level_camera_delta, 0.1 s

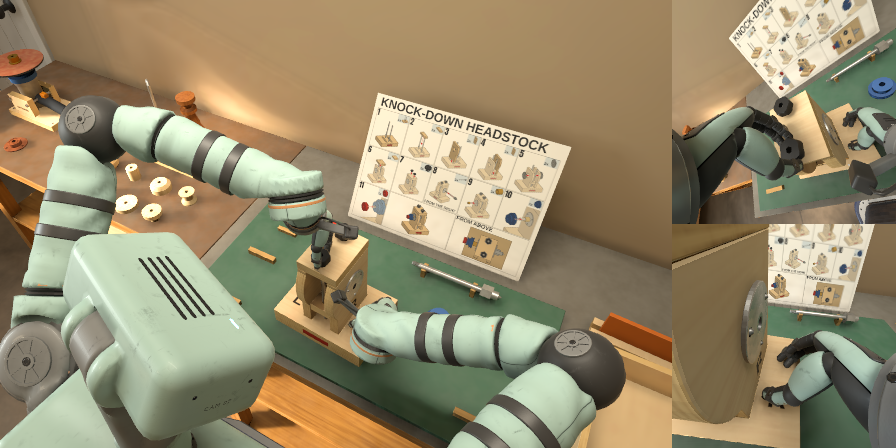R 26 838 526, -47 82 32, 75 18 64, 40, tips 13 13 105, 20 65 105, 5 66 105. L -48 664 540, -5 98 -21, -17 -22 -96, 27, tips 12 -19 104, 20 -59 105, 6 -58 105. Base. Camera 908, -2 74 68, 100 3 0

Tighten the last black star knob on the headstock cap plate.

R501505501499500501505t500499500i500500500m498509502 L502500500499556500485t502483495i499509498m500508497 B500500500
